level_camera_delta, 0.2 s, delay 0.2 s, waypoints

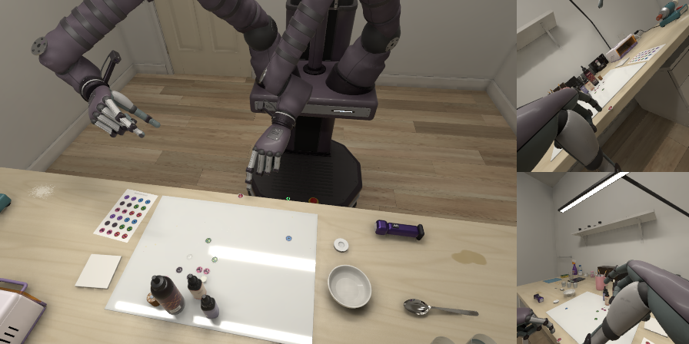R -273 395 515, 76 59 -25, 9 -49 -87, 78, tips 15 -22 138, 15 106 141, 6 35 80, -9 33 71, -22 31 64. L -18 587 526, -16 94 -29, 47 34 81, 77, tips 15 22 138, 15 -106 141, 6 -35 80, -8 -32 70, -22 -31 62. Camera 1338, -3 73 68, 100 4 0

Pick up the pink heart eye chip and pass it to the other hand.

R499500500500500500470t500521501i500479498m500500500r500500500l500501499 L494498494491500505469t500477501i500521500m500500500r500500499l500500499
